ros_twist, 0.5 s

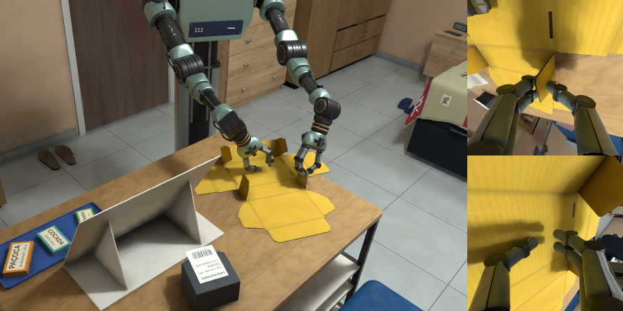R 626 19 27, 0 58 -81, 0 81 58, 23, tips 0 -19 144, 12 21 147, -12 21 147. L 739 121 54, 32 -42 -85, 17 91 -38, 1, tips 0 10 146, 12 -8 147, -12 -8 147. Base. Camera 1807 -626 955, -76 34 -56, 36 93 7

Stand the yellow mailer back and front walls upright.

right_twist: {linear: {x: 0.000, y: 0.000, z: 0.000}, angular: {x: 0.00, y: 0.00, z: 0.00}}
right_gripper: {position: 0.053}
right_thumb: {thumb_x: 0.000, thumb_y: 0.000, thumb_z: 0.000}
right_index: {index_x: 0.000, index_y: 0.000, index_z: 0.000}
right_middle: {middle_x: 0.000, middle_y: 0.000, middle_z: 0.000}
left_twist: {linear: {x: -0.032, y: 0.000, z: 0.014}, angular: {x: 0.01, y: -0.29, z: 0.00}}
left_gripper: {position: 0.000}
left_thumb: {thumb_x: 0.000, thumb_y: -0.015, thumb_z: -0.009}
left_index: {index_x: 0.000, index_y: 0.011, index_z: -0.005}
left_middle: {middle_x: 0.000, middle_y: 0.014, middle_z: -0.006}
cmd_vel: {linear: {x: 0.000, y: 0.000}, angular: {z: 0.000}}
